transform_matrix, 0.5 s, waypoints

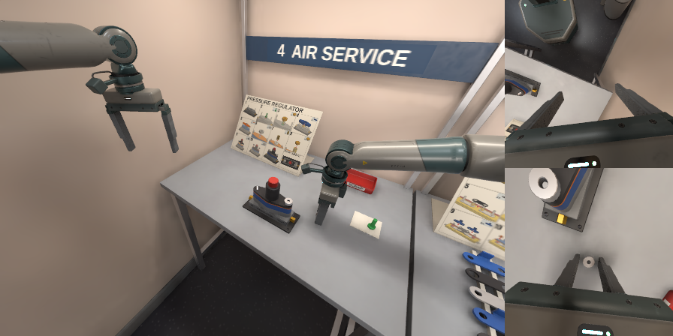R 587 -207 863, 0 0 -100, 94 -35 0, 45. L 611 343 1112, 0 0 -100, 0 100 0, 128. Base. Camera 143 6 1403, 79 5 -60, 7 -100 0
right matrix: 0.353 0.936 0.001 0.587 0.936 -0.353 0.003 -0.207 0.003 0.000 -1.000 0.863; gripper: 0.045
left matrix: -1.000 0.000 -0.002 0.611 0.000 1.000 -0.001 0.343 0.002 -0.001 -1.000 1.112; gripper: 0.128
base: 0.000 0.000 0.000

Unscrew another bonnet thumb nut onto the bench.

right matrix: 0.455 0.890 0.000 0.586 0.890 -0.455 0.002 -0.203 0.002 -0.001 -1.000 0.893
left matrix: -1.000 0.000 -0.001 0.611 0.000 1.000 -0.001 0.343 0.001 -0.001 -1.000 1.112
